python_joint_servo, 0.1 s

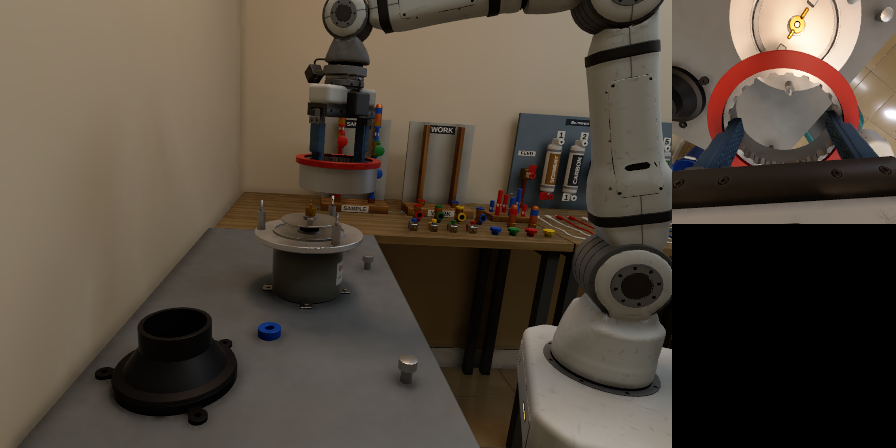R joints -7 7 95 0 78 33, 512 53 1094, 0 0 -100, -45 -89 0, 87. Torso joints 393. Camera 268 748 1175, 32 -91 -25, -94 -34 6
arm.servo_j([-0.117, 0.117, 1.661, 0.000, 1.360, 0.581])
arm.gripper.move(0.087)
torso.move(0.393)

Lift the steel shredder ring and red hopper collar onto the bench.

arm.servo_j([-0.224, 0.034, 1.815, 0.003, 1.291, 0.686])
arm.gripper.move(0.100)
